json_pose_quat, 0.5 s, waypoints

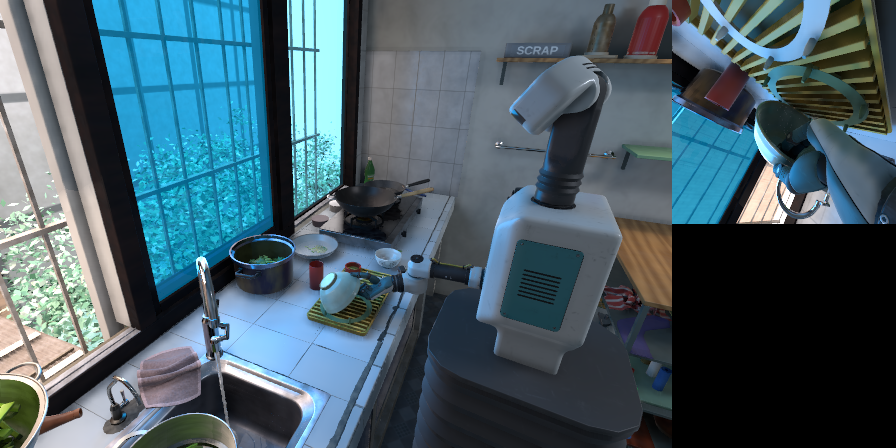R 496 -270 146, 77 37 51, 40 34 -85, 0, tips 17 42 123, 24 56 125, 6 56 124, -11 43 56, -22 42 51. Base. Camera 41 694 819, 44 -80 -41, -88 -48 2
{"arm": {"position": [0.496, -0.270, 0.146], "rotation": [0.766, -0.401, 0.291, -0.411], "gripper": 0.000, "thumb": [0.017, 0.042, 0.123], "index": [0.024, 0.056, 0.125], "middle": [0.006, 0.056, 0.124], "ring": [-0.011, 0.043, 0.056], "little": [-0.022, 0.042, 0.051]}, "base": [0.000, 0.000, 0.000]}

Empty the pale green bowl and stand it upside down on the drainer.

{"arm": {"position": [0.487, -0.281, 0.135], "rotation": [0.714, -0.498, 0.329, -0.368], "thumb": [0.020, 0.063, 0.112], "index": [0.023, 0.048, 0.122], "middle": [0.005, 0.049, 0.121], "little": [-0.021, 0.041, 0.051]}}
